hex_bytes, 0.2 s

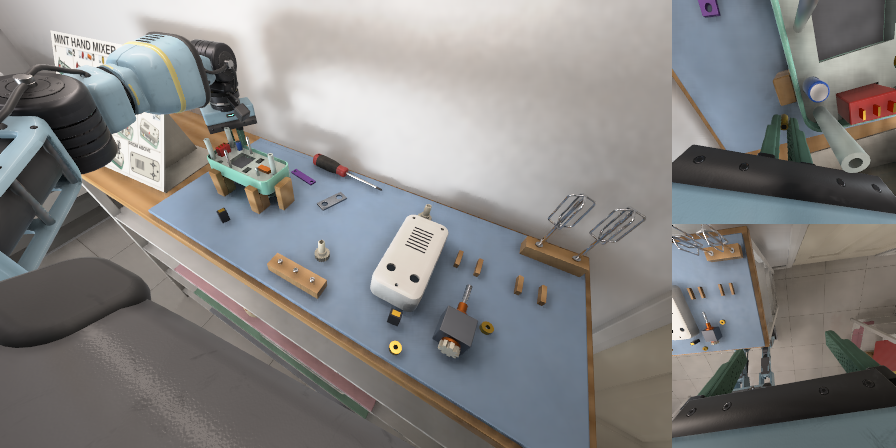R 445 129 47, -1 100 0, 91 0 -42, 110. L -250 378 597, 0 100 1, -88 0 -47, 11. Base. Head 25 48. Camera 427, 0 74 67, 100 0 0

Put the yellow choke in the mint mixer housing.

80080080080080080000080E807680800800800ED3800800800800800
